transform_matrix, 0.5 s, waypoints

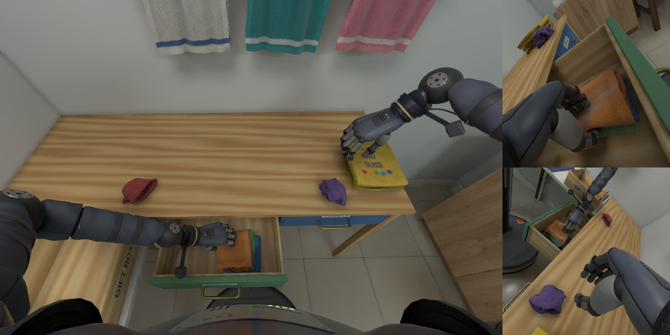R 490 -300 1014, 0 0 -100, -15 99 0, 28, tips 15 25 124, 21 68 125, 4 69 125, -12 68 122, -28 71 109. L 323 102 705, 3 -14 -99, -24 96 -14, 45, tips 15 -17 124, 21 -77 125, 4 -77 126, -13 -77 122, -27 -79 109. Base. Head 0 54. Camera 123 0 1465, 58 0 -81, 0 -100 0
right matrix: -0.989 -0.146 0.000 0.490 -0.146 0.989 0.001 -0.300 0.000 0.001 -1.000 1.014; gripper: 0.028; thumb: 0.015 0.025 0.124; index: 0.021 0.068 0.125; middle: 0.004 0.069 0.125; ring: -0.012 0.068 0.122; little: -0.028 0.071 0.109
left matrix: -0.971 -0.238 0.028 0.323 -0.240 0.961 -0.136 0.102 0.005 -0.139 -0.990 0.705; gripper: 0.045; thumb: 0.015 -0.017 0.124; index: 0.021 -0.077 0.125; middle: 0.004 -0.077 0.126; ring: -0.013 -0.077 0.122; little: -0.027 -0.079 0.109
base: 0.000 0.000 0.000
head: 0.001 0.949

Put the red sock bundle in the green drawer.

right gripper: 0.029; middle: 0.004 0.068 0.125; ring: -0.012 0.068 0.121; little: -0.028 0.070 0.109
left matrix: -0.971 -0.239 0.029 0.322 -0.241 0.961 -0.136 0.108 0.005 -0.139 -0.990 0.793; gripper: 0.044; index: 0.021 -0.076 0.125
